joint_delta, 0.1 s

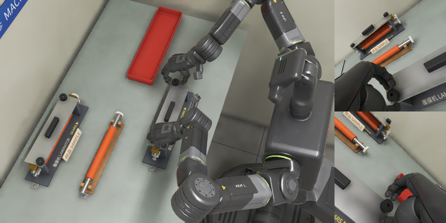R joints 132 43 -114 123 -107 64 -103, 484 -128 122, -1 1 -100, 99 13 -1, 34, tips 16 23 124, 24 71 125, 7 72 125, -10 40 59, -22 41 52. L joints 142 36 -122 130 75 -69 102, 443 128 123, 0 0 -100, -99 -13 0, 33, tips 15 -23 124, 24 -71 125, 6 -72 126, -10 -41 59, -22 -41 53. Torso joints 181. Base. Camera 219 784 1456, 16 -49 -85, -95 -33 1

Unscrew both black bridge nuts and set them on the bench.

R514403497472528653774501t499499500i500501500m499499501r500500504l501498505 L498600489500506651184501t500501500i500499500m500499500r500500504l501502504 T499 B500500500
